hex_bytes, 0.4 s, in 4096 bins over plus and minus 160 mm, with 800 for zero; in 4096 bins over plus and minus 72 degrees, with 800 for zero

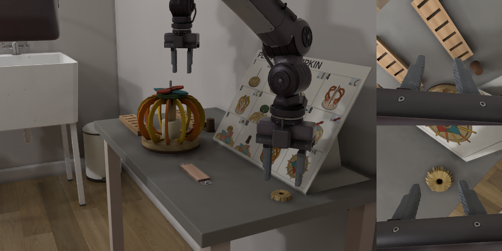R 198 341 800, 0 100 0, 90 0 -45, 54. L -21 203 1403, 0 100 0, 96 0 -28, 40. Base. Camera 1146, 0 28 96, 100 0 0

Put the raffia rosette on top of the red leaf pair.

7F4805926800800800825800800800800800800A24800800800
